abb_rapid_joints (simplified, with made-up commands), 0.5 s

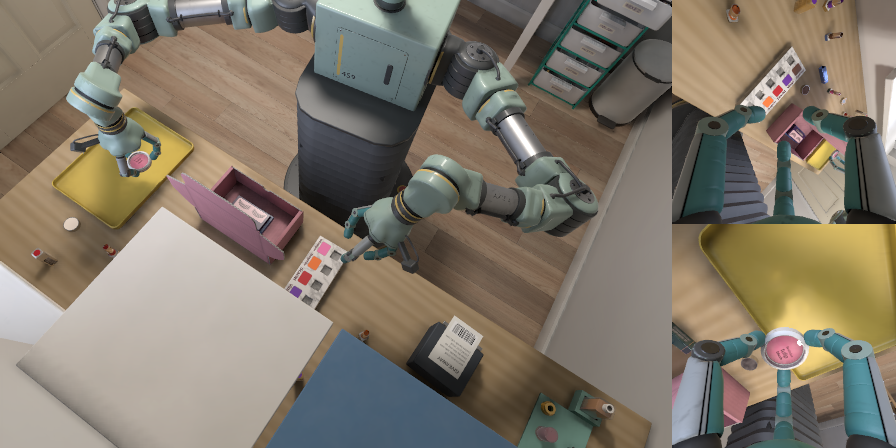R joints 76 64 -64 95 132 -130 -124, 477 -431 93, 0 0 -100, -94 -34 0, 50, tips 0 -32 146, 29 17 146, -29 17 146. L joints 97 47 -72 113 122 -97 -100, 512 141 232, 34 -36 -87, 87 -22 43, 50, tips 0 33 147, 28 -17 147, -28 -16 147. Torso joints 255. Base. Camera 807 165 1035, -37 -9 -92, -40 91 7
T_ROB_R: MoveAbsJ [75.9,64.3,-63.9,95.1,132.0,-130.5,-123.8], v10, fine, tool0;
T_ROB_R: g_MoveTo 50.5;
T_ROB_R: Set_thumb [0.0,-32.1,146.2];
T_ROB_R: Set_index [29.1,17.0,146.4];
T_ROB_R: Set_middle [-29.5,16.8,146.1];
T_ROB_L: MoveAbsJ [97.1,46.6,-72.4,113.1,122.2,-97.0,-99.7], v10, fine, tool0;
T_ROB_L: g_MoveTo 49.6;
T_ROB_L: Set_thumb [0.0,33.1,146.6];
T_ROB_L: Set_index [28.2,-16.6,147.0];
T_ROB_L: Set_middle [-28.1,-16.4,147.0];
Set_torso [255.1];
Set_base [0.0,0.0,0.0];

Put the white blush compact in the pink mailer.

T_ROB_R: MoveAbsJ [83.1,64.8,-71.9,114.4,137.4,-127.6,-93.2], v200, fine, tool0;
T_ROB_R: g_MoveTo 36.0;
T_ROB_R: Set_thumb [0.0,-22.4,143.4];
T_ROB_R: Set_index [15.4,9.6,142.2];
T_ROB_R: Set_middle [-15.7,9.1,141.6];
T_ROB_L: MoveAbsJ [97.0,46.6,-72.3,113.1,122.2,-97.0,-99.8], v10, fine, tool0;
T_ROB_L: g_MoveTo 49.4;
T_ROB_L: Set_thumb [0.0,32.8,146.9];
T_ROB_L: Set_index [28.4,-16.7,147.1];
T_ROB_L: Set_middle [-28.4,-16.5,147.1];
